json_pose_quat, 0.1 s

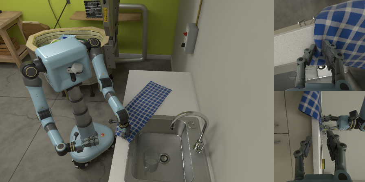R 530 -100 926, 38 92 -7, 4 6 100, 40. L 616 70 920, -2 3 -100, -46 89 4, 19. Camera 1243 -339 2031, -56 47 -68, 65 76 -1
{"right": {"position": [0.530, -0.100, 0.926], "rotation": [0.130, 0.147, 0.715, 0.671], "gripper": 0.040}, "left": {"position": [0.616, 0.070, 0.920], "rotation": [0.007, 0.239, -0.971, -0.017], "gripper": 0.019}}

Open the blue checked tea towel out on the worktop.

{"right": {"position": [0.531, -0.100, 0.925]}, "left": {"position": [0.614, 0.075, 0.918], "gripper": 0.009}}
